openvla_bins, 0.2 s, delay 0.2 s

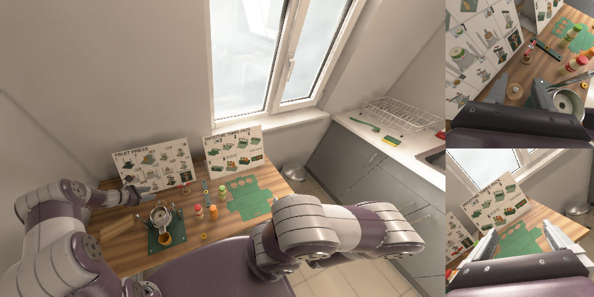R 289 248 683, -8 -47 88, 96 21 20, 94. L -376 230 771, 51 13 85, 71 49 -50, 50. Base. Camera 874, 0 -71 -71

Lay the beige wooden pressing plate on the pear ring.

128 128 128 128 128 128 255 128 140 140 129 128 129 135 128 128 128
